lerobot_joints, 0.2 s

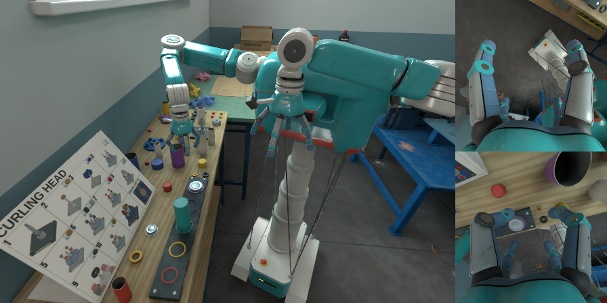R joints 58 95 -68 126 -89 73 85, 336 -400 158, -1 1 -100, -77 64 1, 72, tips 0 -43 123, 43 0 123, 0 43 123, -43 0 123. L joints 106 23 -66 78 -75 100 -10, 418 -23 356, 0 0 -100, 0 -100 0, 126, tips 0 73 123, 73 0 123, 0 -73 123, -73 0 123. Torso joints 528. Base. Camera 930 87 663, -73 -37 -57, -46 89 2
{"right_j1.pos": 57.8, "right_j2.pos": 95.3, "right_j3.pos": -68.3, "right_j4.pos": 126.4, "right_j5.pos": -88.6, "right_j6.pos": 72.8, "right_j7.pos": 85.0, "right_grip.pos": 57, "right_thumb_x.pos": 0.0, "right_thumb_y.pos": -42.9, "right_thumb_z.pos": 123.3, "right_index_x.pos": 43.4, "right_index_y.pos": 0.0, "right_index_z.pos": 123.4, "right_middle_x.pos": 0.0, "right_middle_y.pos": 42.6, "right_middle_z.pos": 122.8, "right_ring_x.pos": -42.8, "right_ring_y.pos": 0.0, "right_ring_z.pos": 122.9, "left_j1.pos": 105.6, "left_j2.pos": 22.7, "left_j3.pos": -66.1, "left_j4.pos": 78.2, "left_j5.pos": -75.4, "left_j6.pos": 100.4, "left_j7.pos": -10.1, "left_grip.pos": 100, "left_thumb_x.pos": 0.0, "left_thumb_y.pos": 72.7, "left_thumb_z.pos": 123.1, "left_index_x.pos": 72.8, "left_index_y.pos": 0.0, "left_index_z.pos": 123.1, "left_middle_x.pos": 0.0, "left_middle_y.pos": -72.8, "left_middle_z.pos": 123.1, "left_ring_x.pos": -72.8, "left_ring_y.pos": 0.0, "left_ring_z.pos": 123.1, "t1.pos": 528.3, "forward.pos": 0.0, "left.pos": 0.0, "turn_left.pos": 0.0}

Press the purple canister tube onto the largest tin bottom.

{"right_j1.pos": 53.5, "right_j2.pos": 104.6, "right_j3.pos": -68.9, "right_j4.pos": 127.1, "right_j5.pos": -86.2, "right_j6.pos": 67.6, "right_j7.pos": 84.6, "right_grip.pos": 58, "right_thumb_x.pos": 0.0, "right_thumb_y.pos": -42.8, "right_thumb_z.pos": 123.4, "right_index_x.pos": 43.3, "right_index_y.pos": 0.0, "right_index_z.pos": 123.4, "right_middle_x.pos": 0.0, "right_middle_y.pos": 43.0, "right_middle_z.pos": 122.8, "right_ring_x.pos": -42.8, "right_ring_y.pos": 0.0, "right_ring_z.pos": 122.9, "left_j1.pos": 105.6, "left_j2.pos": 22.7, "left_j3.pos": -66.1, "left_j4.pos": 78.2, "left_j5.pos": -75.5, "left_j6.pos": 100.4, "left_j7.pos": -10.1, "left_grip.pos": 100, "left_thumb_x.pos": 0.0, "left_thumb_y.pos": 72.7, "left_thumb_z.pos": 123.1, "left_index_x.pos": 72.8, "left_index_y.pos": 0.0, "left_index_z.pos": 123.1, "left_middle_x.pos": 0.0, "left_middle_y.pos": -72.8, "left_middle_z.pos": 123.1, "left_ring_x.pos": -72.8, "left_ring_y.pos": 0.0, "left_ring_z.pos": 123.1, "t1.pos": 528.2, "forward.pos": 0.0, "left.pos": 0.0, "turn_left.pos": 0.0}
